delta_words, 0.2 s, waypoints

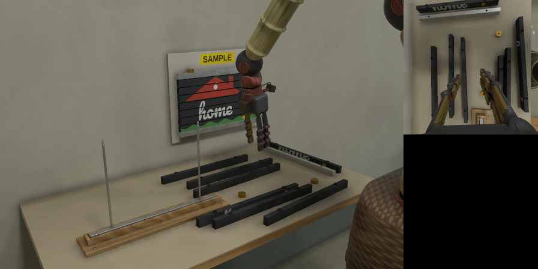R 179 372 1164, 14 96 23, 58 11 -81, 50. Base. Camera 538, -1 29 96, 100 2 0

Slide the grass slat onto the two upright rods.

R left 15 down 38 away 27 tipnear 8 tipleft 5 close 17 B500500500
